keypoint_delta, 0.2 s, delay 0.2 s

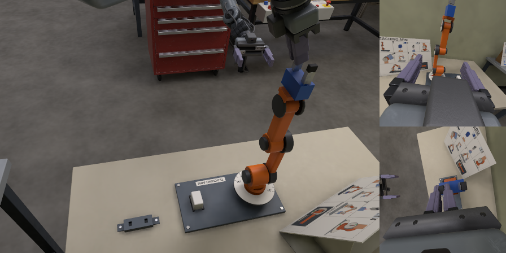R 248 289 505, 44 89 10, 21 1 -98, 11. L 243 472 770, 8 0 -100, -100 0 -8, 94. Base. Camera 1558, 3 72 70, 100 -5 0

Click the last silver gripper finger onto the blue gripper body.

R499509500501501487496501509 L500500500 B500500500
